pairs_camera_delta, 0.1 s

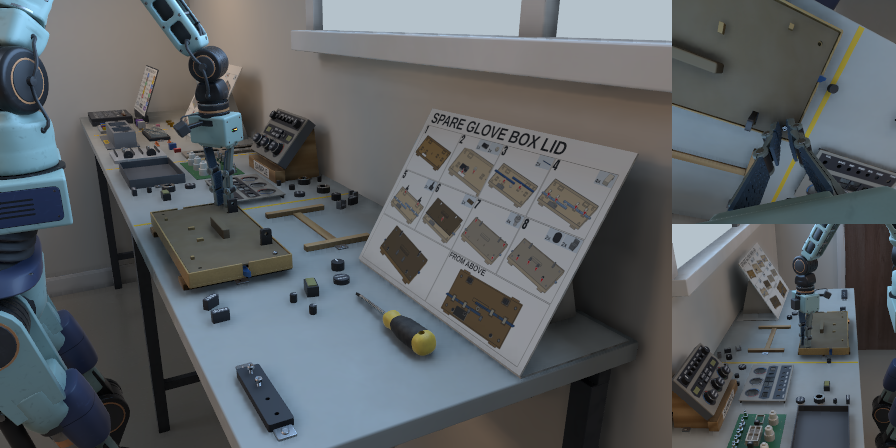R -244 -60 1284, 3 92 40, -88 -16 44, 13. Base. Camera 422, -1 -94 -33

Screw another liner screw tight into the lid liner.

position x=+0 y=-1 z=+0 rotation rx=-0.6 ry=-13.3 rz=-5.5 | base forward=+0 left=+0 turn_left=+0.0
